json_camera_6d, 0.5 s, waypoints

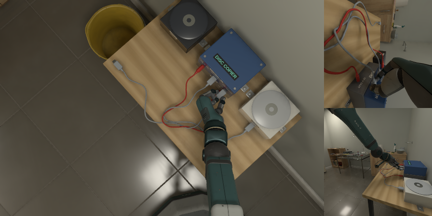R 180 -38 1291, 55 -46 69, -68 -73 6, 4, tips 16 33 124, 16 60 125, 6 45 63. Base. Camera 1373, 1 -10 -100
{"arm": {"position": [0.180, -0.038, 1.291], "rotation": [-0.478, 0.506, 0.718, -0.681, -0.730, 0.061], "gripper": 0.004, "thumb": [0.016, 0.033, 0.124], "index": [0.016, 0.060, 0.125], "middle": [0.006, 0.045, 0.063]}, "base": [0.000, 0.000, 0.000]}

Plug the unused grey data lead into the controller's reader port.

{"arm": {"position": [0.184, -0.042, 1.291], "rotation": [-0.447, 0.515, 0.732, -0.693, -0.717, 0.081], "gripper": 0.000, "thumb": [0.018, 0.055, 0.116], "index": [0.020, 0.037, 0.116], "middle": [0.006, 0.044, 0.063]}, "base": [0.000, 0.000, 0.001]}
